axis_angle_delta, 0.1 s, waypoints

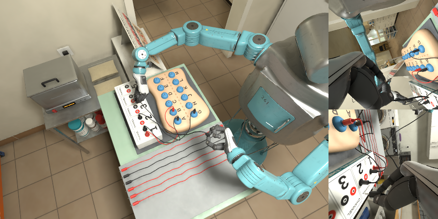R 628 -411 1035, 60 1 -80, 6 100 5, 0, tips 16 35 124, 18 56 126, 7 45 63. L 489 -55 1135, 46 -76 -47, 83 55 -8, 1, tips 20 -34 107, 19 -55 107, 6 -45 63. Base. Camera 757 87 1896, -22 -39 -89, -83 56 -3

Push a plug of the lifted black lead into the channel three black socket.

right position: 0.3 -1.9 -3.2; rotation: -0.98 -0.13 -0.14 0.5; gripper: 0.0; thumb: 0.1 2.2 -0.8; index: 0.2 -2.3 -1.0; middle: 0.0 -0.1 0.0
left position: 0.2 -1.5 -2.6; rotation: -0.31 -0.01 -0.95 1.2; gripper: 0.0; thumb: 0.0 -1.2 -0.6; index: 0.3 1.2 -0.9; middle: 0.0 0.0 0.1
base: 0.0 0.0 0.0
